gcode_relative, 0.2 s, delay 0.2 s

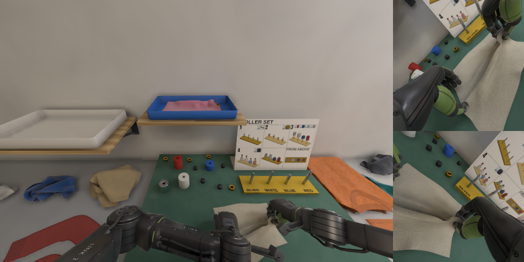R 384 -301 33, 1 1 -100, 99 15 1, 0, tips 17 44 122, 21 58 126, 4 53 124, -13 49 122, -28 51 109. L 335 -113 35, 5 0 -100, -99 13 -5, 46, tips 15 -16 124, 21 -77 126, 4 -77 125, -12 -78 122, -28 -80 109. Base. Head 0 32. Camera 111 -1 612, 85 0 -52, 0 -100 0

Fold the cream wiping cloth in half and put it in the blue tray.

T2 G91 G1 X-0.3 Y0.0 Z-6.8 A0.0 B0.0 C0.0 S46.4
